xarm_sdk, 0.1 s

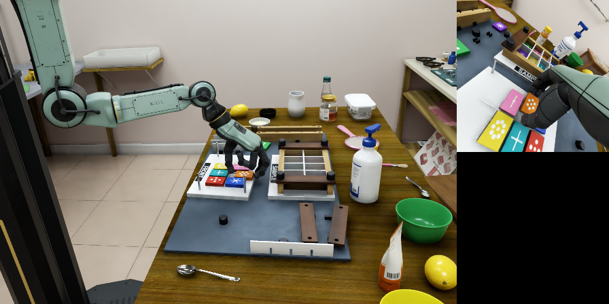R 504 7 48, -7 4 -100, 92 -39 -8, 59, tips 19 16 149, 31 95 150, 9 95 150, -13 48 79. Base. Camera 306 -961 577, 14 89 -43, 98 -19 -7
arm.set_servo_cartesian([504.3, 6.5, 48.1, -175.2, -0.5, 67.0])
arm.set_gripper_position(438)
arm.move_thumb(19.2, 16.5, 148.8)
arm.move_index(31.1, 94.9, 150.0)
arm.move_middle(8.7, 95.0, 150.2)
arm.move_ring(-13.2, 48.4, 78.6)
base.move(0.0, 0.0, 0.0)

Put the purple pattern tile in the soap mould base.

arm.set_servo_cartesian([503.5, 6.8, 51.3, -170.6, -0.8, 66.9])
arm.set_gripper_position(433)
arm.move_thumb(19.2, 17.5, 148.8)
arm.move_index(31.1, 95.3, 150.0)
arm.move_middle(8.7, 95.2, 150.2)
arm.move_ring(-13.2, 48.4, 78.7)
base.move(0.1, 0.0, 0.0)
